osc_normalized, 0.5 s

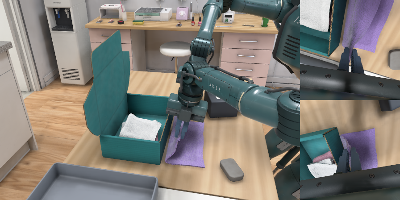R 444 81 909, 18 0 -98, -98 0 -18, 7. L 445 280 906, 18 1 -98, -98 0 -18, 7. Base. Camera 371 948 1411, 21 -84 -50, -97 -22 -3

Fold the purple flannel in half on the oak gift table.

[-0.138, -0.004, -0.147, 0.000, -0.157, -0.001, 0.86, -0.145, -0.003, -0.147, -0.001, -0.169, 0.001, 0.86, 0.000, 0.000, 0.000]
